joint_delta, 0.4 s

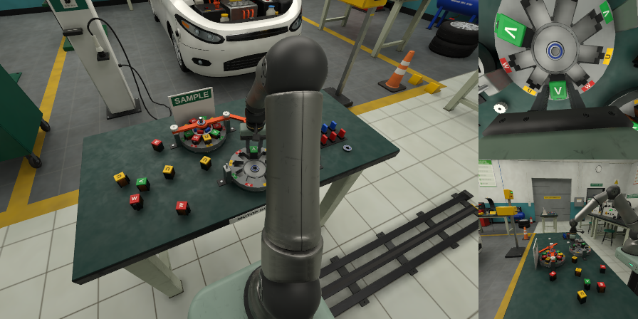R joints 22 32 3 104 -2 44 2, 520 -173 55, -1 0 -100, 35 94 0, 36. Torso joints 502. Camera 4 119 671, 60 -26 -76, -40 -91 0

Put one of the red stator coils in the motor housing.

R500488501497501515499500
